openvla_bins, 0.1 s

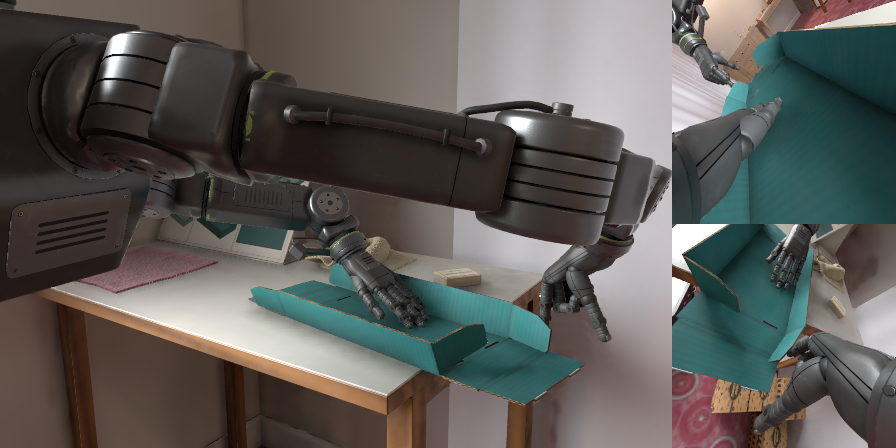R 304 135 777, 11 99 1, -41 3 91, 61, tips 13 -11 103, 12 89 104, 5 37 62, -8 34 55, -18 33 50. L 62 161 974, 11 97 23, -71 -9 70, 25, tips 46 -87 62, 22 -120 81, 4 -129 85, -15 -121 82, -33 -103 72. Base. Camera 1082, -1 -98 -20

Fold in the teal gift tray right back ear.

122 128 126 128 128 128 191 128 128 128 128 128 128 128 128 128 128 128 128 128 128 128 128 128 128 128 128 128 32 128 128 128 128 128 128 128 128 128 128 128 128 128 128 128 128 128 128
